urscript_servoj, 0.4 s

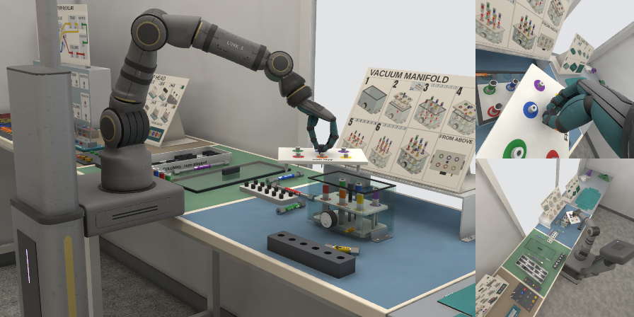R joints 83 17 38 99 -31 33 32, 381 -386 224, 0 -1 -100, 51 -86 1, 10, tips 13 27 104, 17 49 105, 3 50 105. Torso joints 583. Base. Camera -721 -1450 553, 60 76 -23, 78 -62 0
servoj([1.4420, 0.2881, 0.6700, 1.7359, -0.5490, 0.5805, 0.5521])
rq_move(224)
set_thumb([0.013, 0.027, 0.104])
set_index([0.017, 0.049, 0.105])
set_middle([0.003, 0.050, 0.105])
set_torso([0.583])
set_base([0.000, 0.000, 0.0000])

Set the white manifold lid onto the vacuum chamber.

servoj([1.0429, 0.4781, 0.4580, 1.4289, -0.8632, 0.9373, 1.1856])
rq_move(255)
set_thumb([0.014, 0.042, 0.099])
set_index([0.017, 0.040, 0.102])
set_middle([0.004, 0.045, 0.103])
set_base([0.000, 0.000, -0.0003])
